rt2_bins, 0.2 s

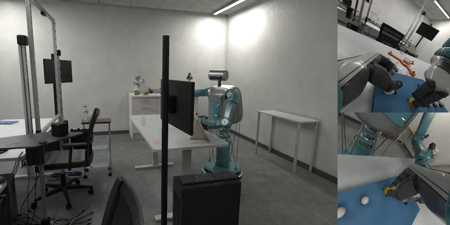R 435 -165 36, 0 0 -100, -44 90 0, 0, tips 15 37 124, 16 58 125, 7 44 66. L 489 -98 59, 5 -94 -34, -100 -5 0, 28, tips 15 -25 124, 24 -68 125, 7 -68 125. Base. Camera 1636 2289 626, -37 -91 -17, -93 37 1

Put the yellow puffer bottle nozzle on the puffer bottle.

0 128 128 133 128 128 128 255 128 128 128 128 128 128 128 128 127 128 128 128 128 128 128 222 128 128 128 128 128 128 128 128 128 128 128 128
